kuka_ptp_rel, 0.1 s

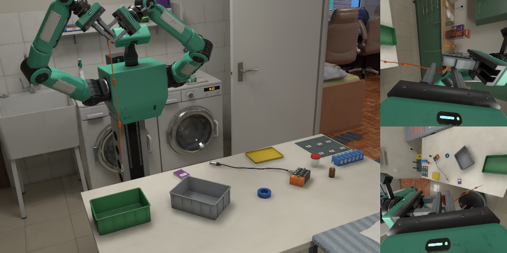R joints 132 44 -72 70 -51 104 -134, 520 -255 721, 23 60 -76, 19 -80 -57, 10. L joints 119 -2 -56 67 104 -68 75, 495 -246 715, 16 -86 -49, -25 -52 82, 40. Torso joints 639. Camera 2013 -737 953, -81 44 -38, 50 87 -5

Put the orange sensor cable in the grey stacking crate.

R: PTP_REL {A1 0.09, A2 -0.31, A3 -0.14, A4 -0.03, A5 -0.74, A6 -0.52, A7 -0.04}
R: GRIP(0.2)
L: PTP_REL {A1 -0.92, A2 2.01, A3 0.32, A4 2.86, A5 -0.03, A6 -0.24, A7 0.83}
